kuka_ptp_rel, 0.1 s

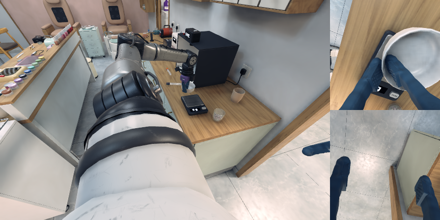R joints 102 3 -78 94 -77 101 -86, 372 58 356, 0 0 -100, 0 100 0, 100. L joints 27 89 -45 76 91 -69 -63, 373 689 106, 4 4 -100, 77 64 6, 3. Torso joints 290. Camera 62 79 583, 20 69 -70, 96 -27 0

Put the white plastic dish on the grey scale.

L: PTP_REL {A1 -0.15, A2 -0.66, A3 -0.06, A4 1.96, A5 -1.27, A6 0.59, A7 -0.35}
L: GRIP(0.4)
